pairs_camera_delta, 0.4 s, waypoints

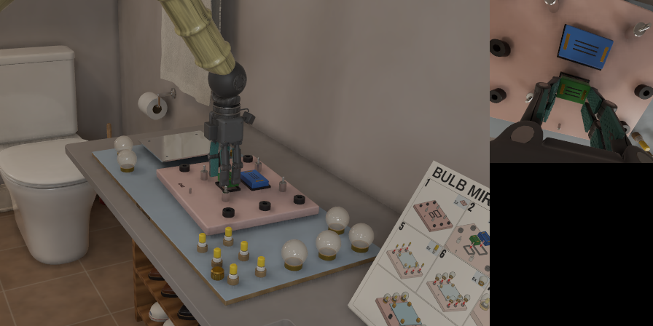R -48 24 1462, -4 92 38, 44 36 -83, 49. Camera 652, 4 -92 -38

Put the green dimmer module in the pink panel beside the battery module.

position x=-1 y=+6 z=+4 rotation rx=-0.4 ry=-0.1 rz=-0.1 grip=-9
